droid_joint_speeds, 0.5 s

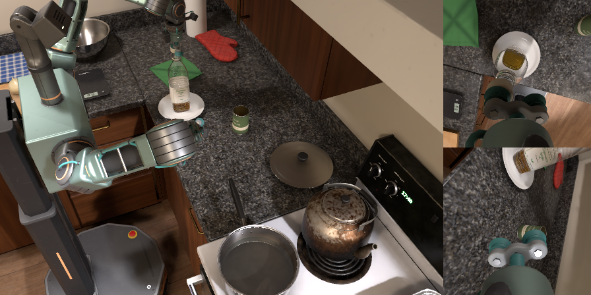R joints 136 34 33 132 0 14 26, 486 -73 165, 44 66 -61, 33 52 79, 40. L joints 154 16 32 99 54 -54 158, 516 231 294, 1 4 -100, 2 -100 -4, 0. Torso joints 711. Camera 142 -1113 1192, 27 64 -72, 92 -39 0

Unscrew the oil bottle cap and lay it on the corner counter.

[0.01, 0.00, 0.00, 0.00, 0.00, 0.00, 0.01, 0.00, 0.00, 0.04, 0.04, -0.03, 0.06, -0.03, -0.04, 1.00, -0.001]
